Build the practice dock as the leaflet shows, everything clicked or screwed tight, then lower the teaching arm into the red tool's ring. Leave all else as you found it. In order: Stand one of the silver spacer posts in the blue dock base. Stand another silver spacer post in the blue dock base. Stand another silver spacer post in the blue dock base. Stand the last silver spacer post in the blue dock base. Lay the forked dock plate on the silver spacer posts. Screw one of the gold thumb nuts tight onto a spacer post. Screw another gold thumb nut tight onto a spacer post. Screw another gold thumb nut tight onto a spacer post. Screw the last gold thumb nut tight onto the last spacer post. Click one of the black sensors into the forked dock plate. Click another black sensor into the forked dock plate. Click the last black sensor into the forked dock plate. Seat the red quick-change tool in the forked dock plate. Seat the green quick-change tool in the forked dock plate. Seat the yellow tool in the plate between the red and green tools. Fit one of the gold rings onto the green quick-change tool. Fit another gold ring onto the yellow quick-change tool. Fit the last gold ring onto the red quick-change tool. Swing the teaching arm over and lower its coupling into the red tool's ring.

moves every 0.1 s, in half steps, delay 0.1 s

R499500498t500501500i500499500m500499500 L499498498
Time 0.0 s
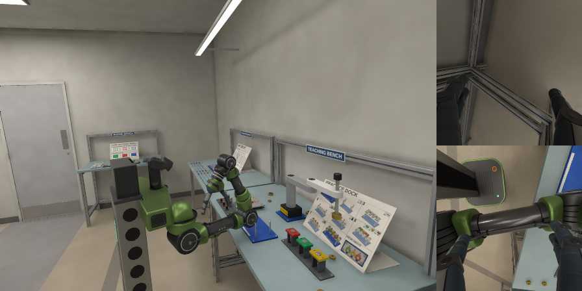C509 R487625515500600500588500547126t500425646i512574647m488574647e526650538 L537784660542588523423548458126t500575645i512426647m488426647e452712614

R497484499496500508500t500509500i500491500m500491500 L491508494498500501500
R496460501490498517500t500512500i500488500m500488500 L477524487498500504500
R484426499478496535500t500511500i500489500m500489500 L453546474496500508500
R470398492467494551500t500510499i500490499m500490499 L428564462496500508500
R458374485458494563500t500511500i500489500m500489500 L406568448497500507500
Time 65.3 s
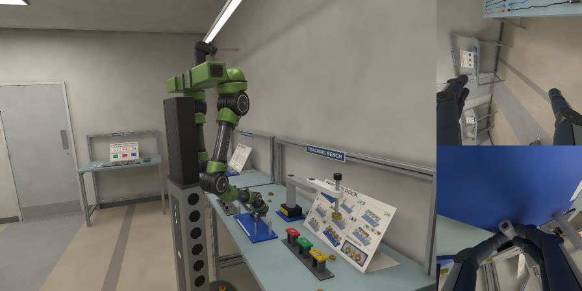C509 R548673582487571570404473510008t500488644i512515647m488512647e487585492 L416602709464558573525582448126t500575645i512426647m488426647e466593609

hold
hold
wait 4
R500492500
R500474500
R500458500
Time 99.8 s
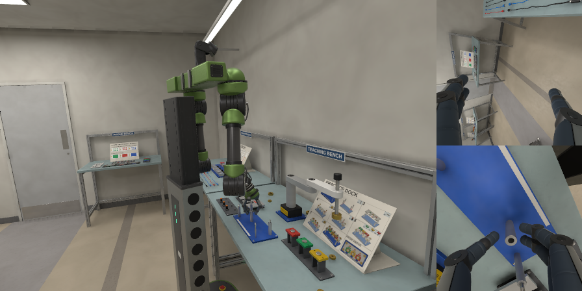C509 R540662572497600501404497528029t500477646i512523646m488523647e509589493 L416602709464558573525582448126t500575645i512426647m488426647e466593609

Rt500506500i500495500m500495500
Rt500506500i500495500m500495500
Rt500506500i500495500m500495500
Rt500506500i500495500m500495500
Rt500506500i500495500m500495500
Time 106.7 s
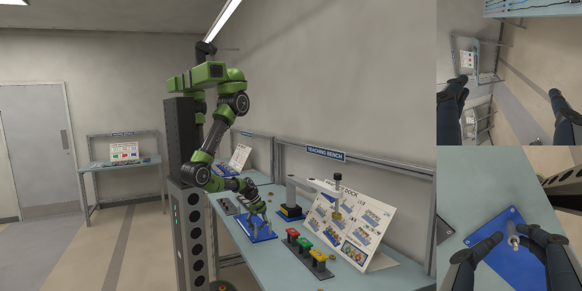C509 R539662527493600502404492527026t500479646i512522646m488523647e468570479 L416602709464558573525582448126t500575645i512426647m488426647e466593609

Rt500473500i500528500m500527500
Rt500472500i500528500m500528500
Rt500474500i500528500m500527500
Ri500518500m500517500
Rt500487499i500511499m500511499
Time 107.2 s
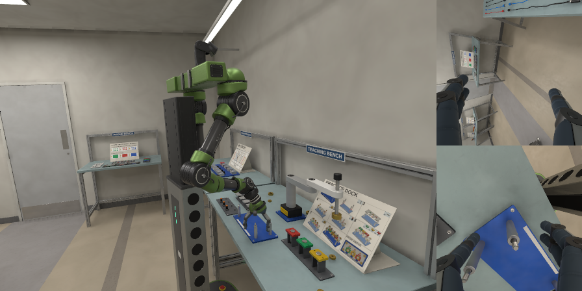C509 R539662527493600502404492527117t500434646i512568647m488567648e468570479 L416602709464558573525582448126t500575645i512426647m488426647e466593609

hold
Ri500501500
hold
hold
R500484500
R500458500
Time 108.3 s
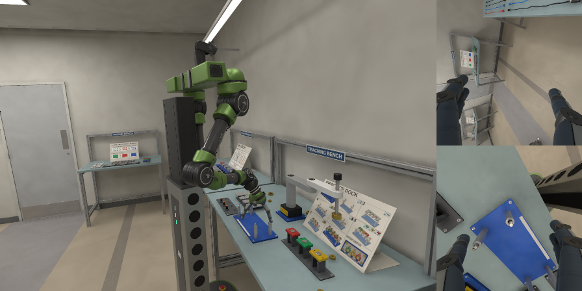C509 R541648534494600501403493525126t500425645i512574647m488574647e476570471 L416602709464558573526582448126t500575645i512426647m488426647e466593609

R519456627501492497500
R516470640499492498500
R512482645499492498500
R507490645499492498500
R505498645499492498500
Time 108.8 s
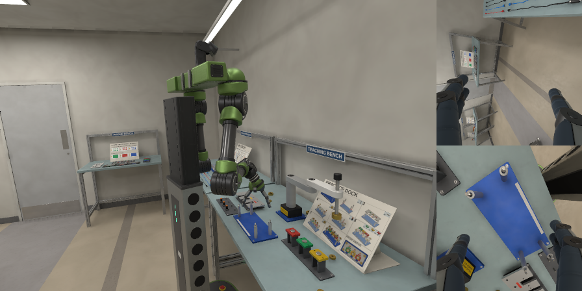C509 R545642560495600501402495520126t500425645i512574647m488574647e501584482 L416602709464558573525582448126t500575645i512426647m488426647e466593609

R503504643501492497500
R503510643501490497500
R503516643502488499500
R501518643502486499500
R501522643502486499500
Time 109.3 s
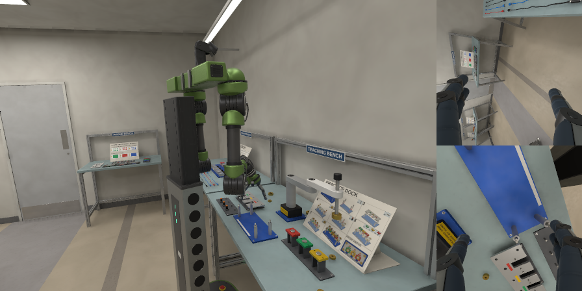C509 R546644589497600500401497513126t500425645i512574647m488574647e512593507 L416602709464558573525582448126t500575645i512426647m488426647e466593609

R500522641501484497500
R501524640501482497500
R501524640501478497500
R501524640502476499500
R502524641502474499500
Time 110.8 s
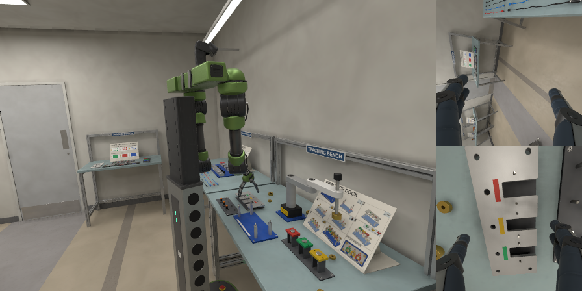C509 R548660648500600500403500476126t500425645i512574647m488574647e520584561 L416602710464558573525582448126t500575645i512426647m488426647e467593609

R498500497
hold
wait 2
R499498496
hold
hold
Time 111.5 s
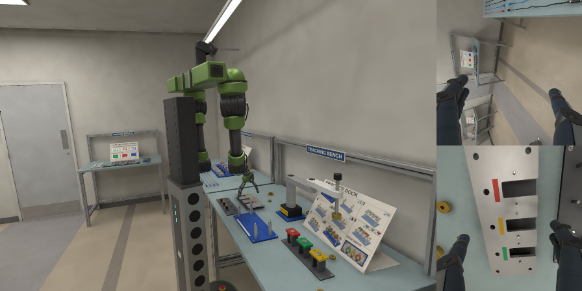C509 R548660648500600500403500476126t500425645i512574647m488574647e520584561 L416602710464558573525582448126t500575645i512426647m488426647e467593609

hold
R498520497
R498540497
R498560497
R499562498
R499546498
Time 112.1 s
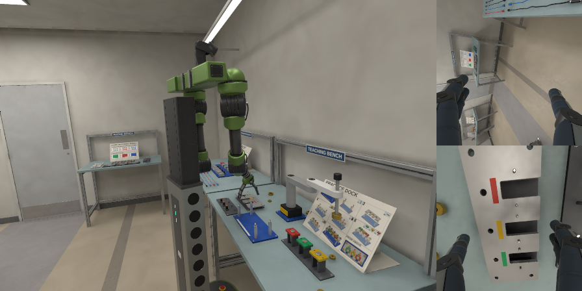C509 R547667648500600500403500476126t500425645i512574647m488574647e520583563 L416602710464558573525582448126t500575645i512426647m488426647e467593609

hold
hold
hold
hold
R501500497t500505500i500496500m500495500
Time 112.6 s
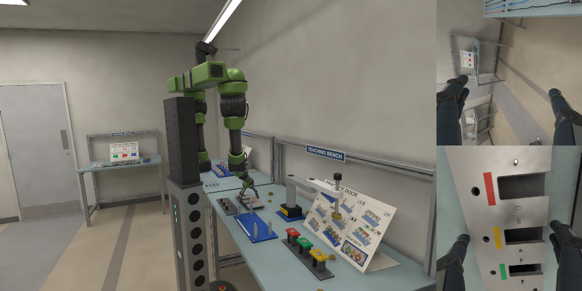C509 R547671648500600500403500476126t500425645i512574647m488574647e520582565 L416602710464558573525582448126t500575645i512426647m488426647e467593609

R502500499503498501500t500512500i500488500m500488500
Rt500512500
Rt500507500i500490499m500490499
Rt500507502i500496501m500497501
R499496498500500500500t500522505i500484504m500485504
Rt500538503i500472504m500474504
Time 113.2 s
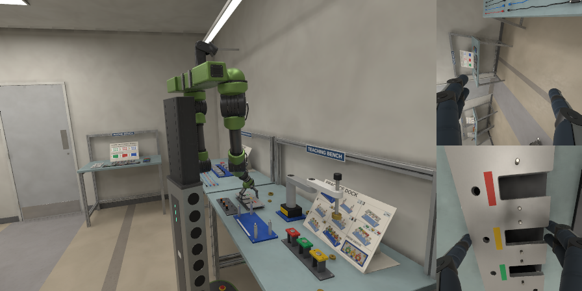C509 R548672648500600501403500476115t500433645i512566646m488565647e520583564 L416602710464558573525582448126t500575645i512426647m488426647e467593609

Rt500542501i500467503m500469503
Rt500541500i500465502m500467502
R499496498i500463502m500470501
R499484498t500538499i500455502m500490500
R499470498i500453502m500496500
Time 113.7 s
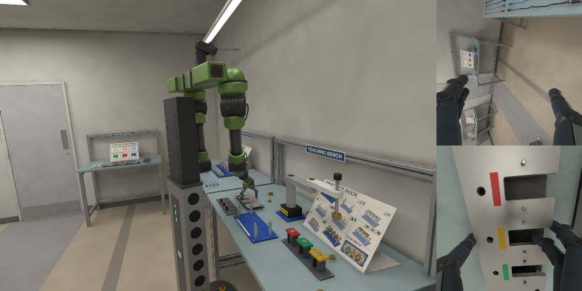C509 R548672648500600501403500476101t500440646i512570645m488545649e520583564 L416602710464558573525582448126t500575645i512426647m488426647e467593609

R499456498
R499450498
R498462497
R499472498
Ri500451502
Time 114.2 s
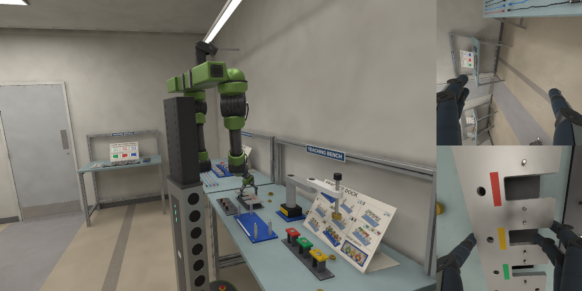C509 R547665648500600501403500476101t500440646i512570645m488547649e520584561 L416602710464558573525582448126t500575645i512426647m488426647e467593609

hold
hold
hold
R502452482500502500500
R506410462500504500500
R507386429500506500500i500450502
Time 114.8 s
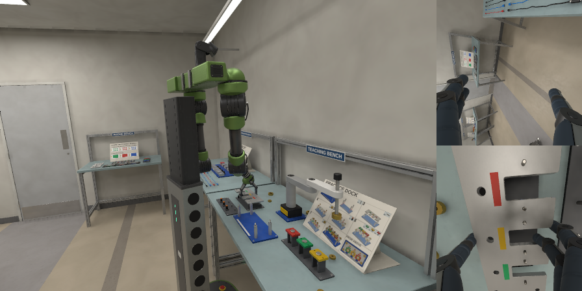C509 R548661648500600500403500476101t500440646i512570645m488547649e519586558 L416602710464558573525582448126t500575645i512426647m488426647e467593609

R507390401500508500500
R505408376
R500428359500506500500
R495448351500502500500t500536499i500449501
R491466346
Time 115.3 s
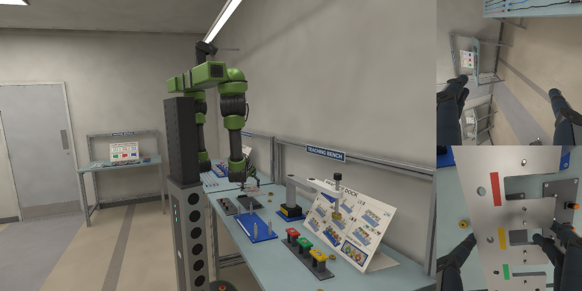C509 R549643627500600501402500480101t500440646i512570645m488547649e517592535 L416602710464558573525582448126t500575645i512426647m488426647e467593609

R485480343500498500500
R484492342500496500500
R481502341500494500500
R480512344500494500500i500448501
R479520345499494498500
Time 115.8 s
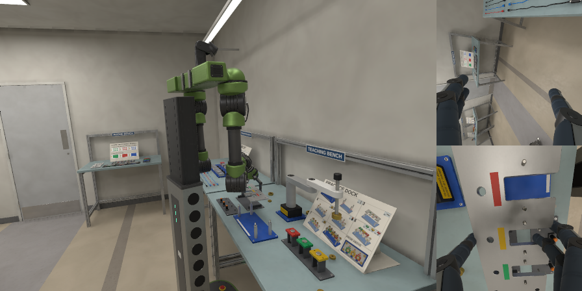C509 R546641596500600502402500478101t500440646i512570645m488547649e511592504 L416602710464558573525582448126t500575645i512426647m488426647e466593609

R481526348500494500500
R484530353
R489534367500496500500i500447501
R491538399
R495540433
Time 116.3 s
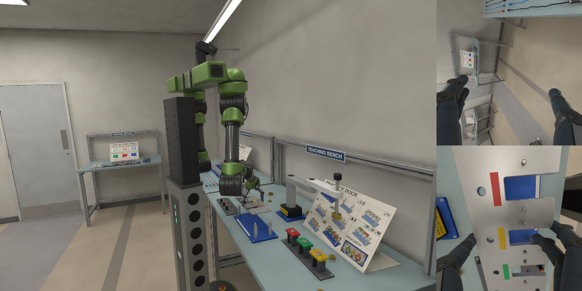C509 R543647567500600502403500475101t500440646i512570645m488547649e503582477 L416602709464558573525582448126t500575645i512426647m488426647e466593609

R496530466
hold
R499504496
Ri500445501m500496500
hold
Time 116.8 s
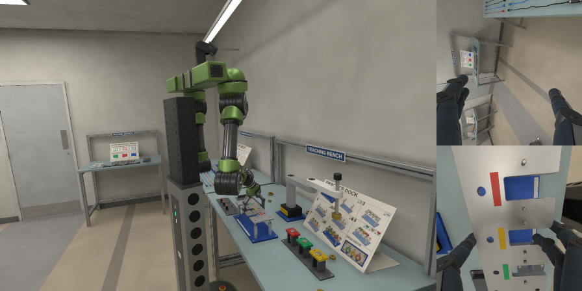C509 R542652561500600502403501474101t500440646i512570645m488547649e501580474 L416602709464558573525582448126t500575645i512426647m488426647e466593609

hold
R500500500
R498506501500502500500
R499510503
R498512501
R500508500
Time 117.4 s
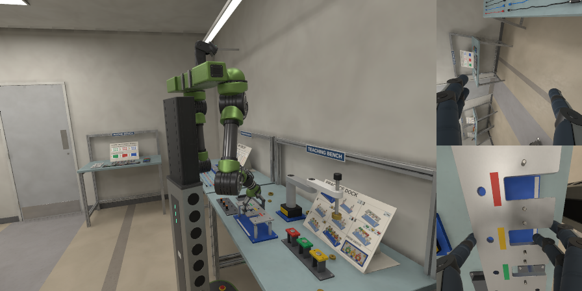C509 R542654561500600501403500475101t500440646i512570645m488547649e501581475 L416602709464558573525582448126t500575645i512426647m488426647e466593609

hold
hold
hold
hold
Ri500443500
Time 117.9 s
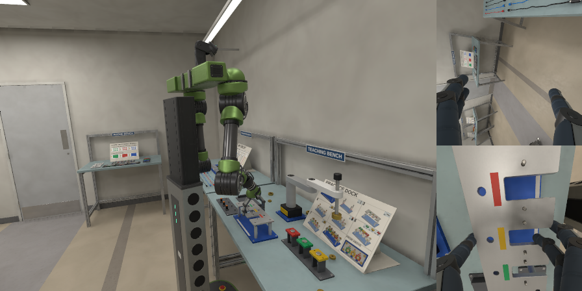C509 R542655561500600502403500475101t500440646i512570645m488547649e501581475 L416602709464558573525582448126t500575645i512426647m488426647e466593609

hold
R501496502
hold
hold
R498496501i500444501m500496499
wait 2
R500502500i500441500
R500508500
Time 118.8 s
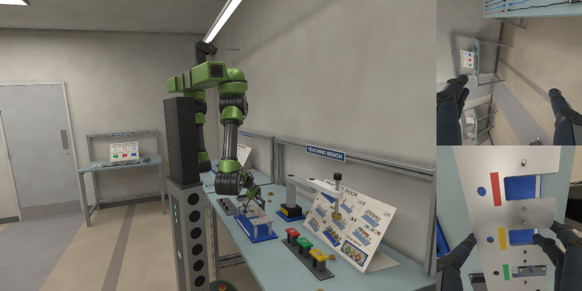C509 R542655562500600501403500475101t500440646i512570645m488547649e501581475 L416602709464558573525582448126t500575645i512426647m488426647e466593609

R500514500i500443500
R500514500i500444501
hold
R500504500
Ri500441500
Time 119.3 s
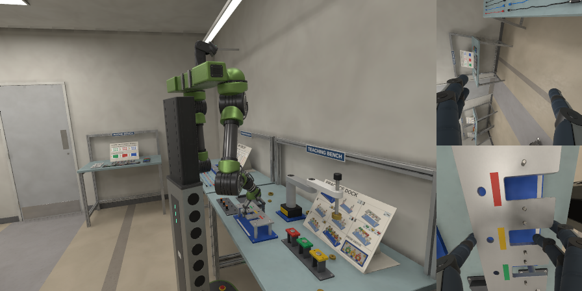C509 R542658562500600501403501475101t500440646i512571645m488547648e502581476 L416602709464558573525582448126t500575645i512426647m488426647e466593609

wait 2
R500502500t500518502i500471505m500498500
Rt500501500i500500501m500501500
Rt500499500i500501500m500502500
Rt500497500i500502500m500503500
Rt500497500i500502500m500504500
R499500503t500492500i500502501m500515500
Rt500489500i500500502m500525499
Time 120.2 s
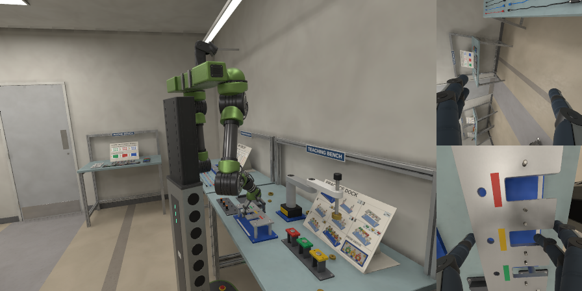C509 R542658561500600501403500475111t500435646i512576645m488551649e501581476 L416602709464558573525582448126t500575645i512426647m488426647e467593609

Rm500527497
Rt500495500i500498501m500526493
Ri500497501m500518493
Ri500497501m500504498
Ri500497501m500493503
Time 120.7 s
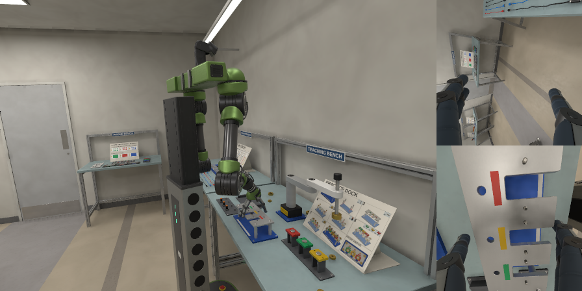C509 R542658562500600502403501475126t500425646i512575646m488584643e502582476 L416602709464558573525582448126t500575645i512426647m488426647e466593609

R499486498m500490504
R500462500i500497501m500493502
R500452500
hold
R501482497498500501500i500501500
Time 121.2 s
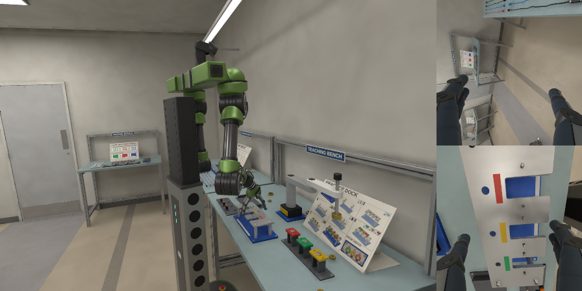C509 R542652562500600502403501475126t500425646i512573647m488574647e501581475 L416602709464558573525582448126t500575645i512426647m488426647e466593609

hold
hold
hold
R515486536500494500500t500504500i500496500m500496500
R530472572500488500500t500512500i500488500m500488500
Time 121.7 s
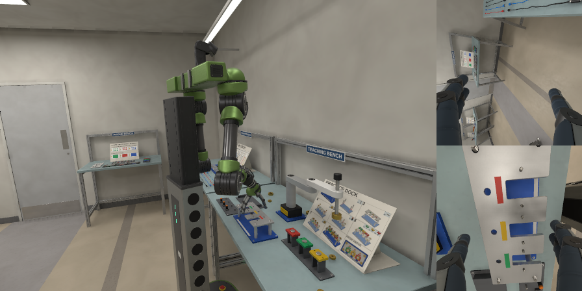C509 R543651562500600501403500475126t500426646i512573647m488573647e501581476 L416602709464558573525582448126t500575645i512426647m488426647e466593609

R548464605500484500500
R559468615498482501500t500510499i500490499m500490499
R569478618498482501500t500510499i500490499m500490499
R576490618498482501500t500510500i500489500m500489500
R580506613500482500500t500511500i500488500m500488500
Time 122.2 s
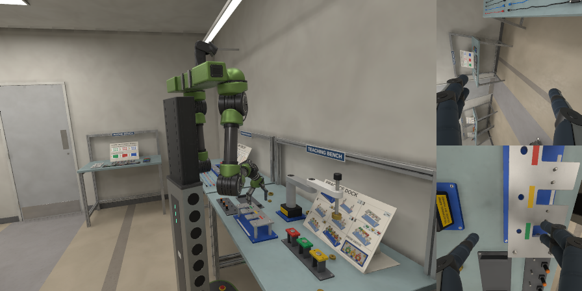C509 R554646584499600500407499463094t500444646i512555646m488555646e505590498 L416602710464558573525582448126t500575645i512426647m488426647e466593609

R582518609500482500500t500511500i500488500m500487500
R582528606501484502500t500511500i500488500m500488500
R581536607501484502500t500511500i500488500m500488500
R575538609500484500500t500512500i500488500m500488500
R570540612500484500500t500512500i500488500m500488500
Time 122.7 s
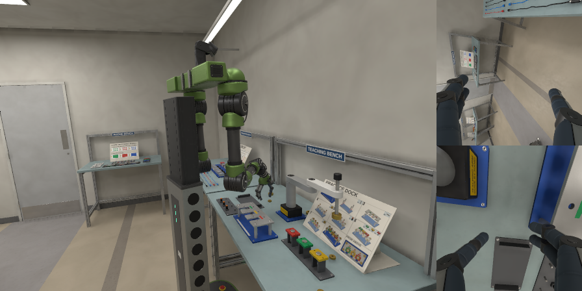C509 R570652606497600499412497453059t500461646i512537647m488537647e515593522 L416602710464558573525582448126t500575645i512426647m488426647e466593609

R563536617500484500500t500506500i500495500m500495500
R558532620500484500500t500505500i500495500m500495500
R550526623500484500500t500505499
R546520624500484500500t500514496i500490498m500490498
R537516618502484499500t500505499i500496499m500496499
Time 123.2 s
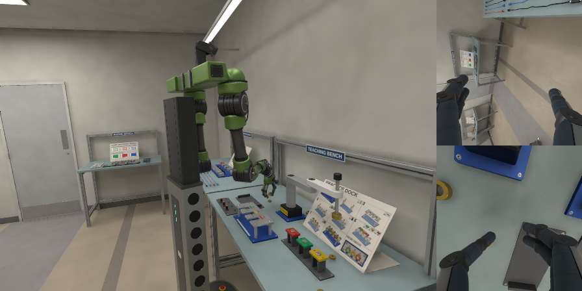C509 R582659631497600497418496443038t500472645i512528646m488527646e529589547 L416602710464558573525582448126t500575645i512426647m488426647e466593609

R530514603502486499500t500498501i500501500m500501500
R518522572502488499500
R508530540i500503501
R503526515
hold
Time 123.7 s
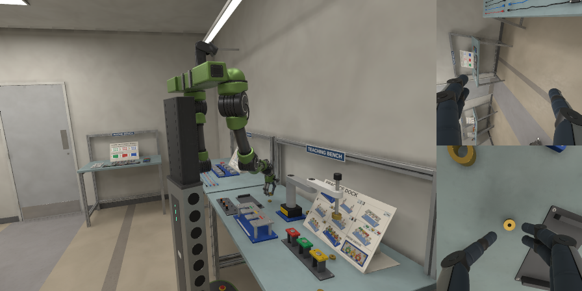C509 R587664645497600497422496437040t500471646i512529647m488528646e536581562 L416602710464558573525582448126t500575645i512426647m488426647e467593609

hold
hold
R498500497
hold
R498512497
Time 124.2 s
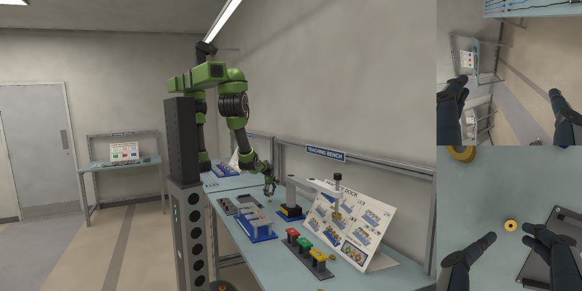C509 R587665645498600498422497437041t500471646i512529647m488528646e536581563 L416602710464558573525582448126t500575645i512426647m488426647e467593609

R495532496501500502500
R494552495
R497564495
R498554497
R499534498
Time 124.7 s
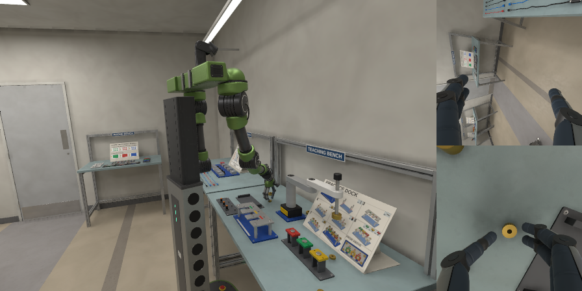C509 R586674645497600498422496437041t500471646i512529647m488528646e539578567 L416602710464558573525582448126t500575645i512426647m488426647e467593609

hold
hold
hold
Rt500499500
Rt500504500i500496500m500497500
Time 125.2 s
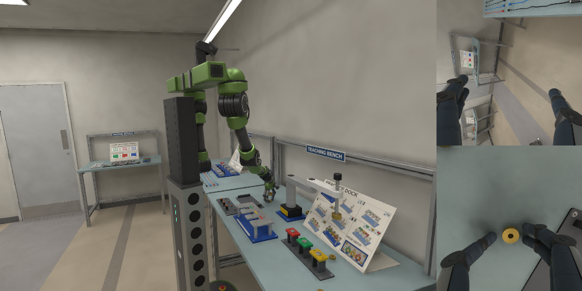C509 R586675645497600498422497437040t500471645i512529647m488528646e539577568 L416602710464558573525582448126t500575645i512426647m488426647e467593609

R498502494500502500500t500512500i500488500m500489500
R497502492i500488500m500489500
Rt500511500i500488500m500489500
Rt500503499i500497499m500498500
Rt500510496i500493497m500494498
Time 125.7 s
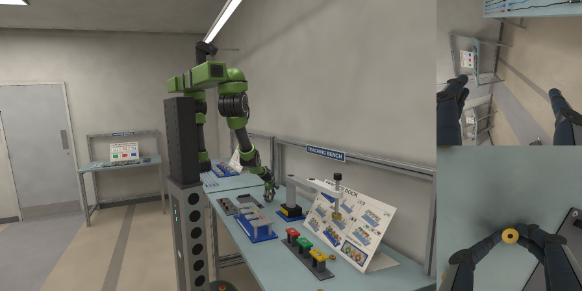C509 R586675645498600499422497438021t500480646i512518647m488518647e539577568 L416602710464558573525582448126t500575645i512426647m488426647e467593609

Rt500518491i500487494m500488495
Rt500520491i500485494m500486494
Rt500519492i500483494m500485495
Rm500485495
hold
hold
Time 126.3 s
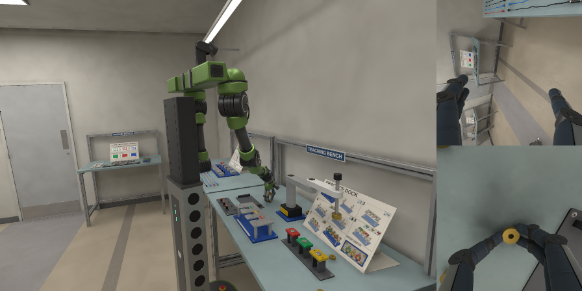C509 R586676645497600498422497438017t500483644i512518646m488517646e539577568 L416602710464558573525582448126t500575645i512426647m488426647e467593609

R499496496
R501486497
R499474498
R499464498
R499462498
R498472497
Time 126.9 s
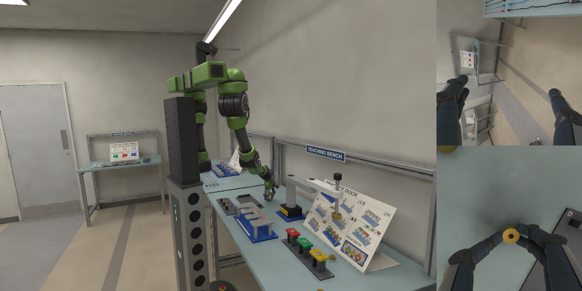C509 R586672645497600498422497438017t500483644i512518646m488517646e537579564 L416602710464558573525582448126t500575645i512426647m488426647e467593609

R499482498
hold
hold
hold
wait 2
R499498496
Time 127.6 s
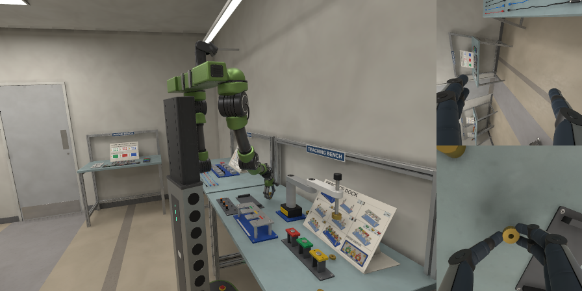C509 R586670645497600498422497438017t500483644i512518646m488517646e537580564 L416602710464558573525582448126t500575645i512426647m488426647e467593609

hold
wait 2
R481484479500492500500
R459468458498484501500
R434456432498478501500
R418450416498476501500
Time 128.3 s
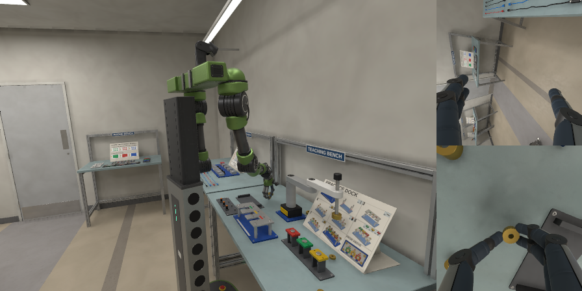C509 R581666640497600497426496433017t500483644i512518646m488517646e532585555 L416602710464558573525582448126t500575645i512426647m488426647e467593609

R408446405498478501500
R403442401497482502500
R404438399t500517494i500482493m500486494
R404438396497494502500
R407442389497498502500
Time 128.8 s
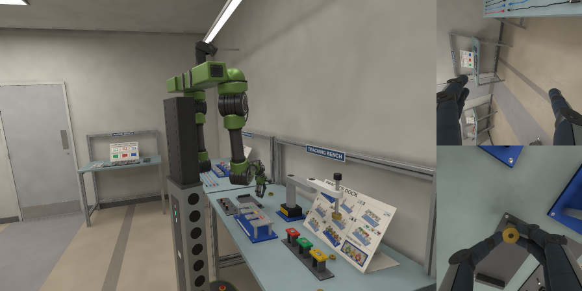C509 R562655621497600496434495425017t500483644i512518647m488516646e519593531 L416602710464558573525582448126t500575645i512426647m488426647e466593609

R409450385497500502500
R415462386497500502500
R424478392497500502500
R441500414497498502500
R461518439
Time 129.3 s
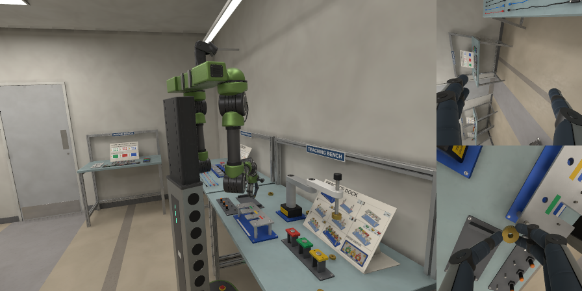C509 R546648600496600495434493425017t500483645i512518647m488516646e510593507 L416602709464558573525582448126t500575645i512426647m488426647e466593609

R480520468
hold
hold
hold
hold
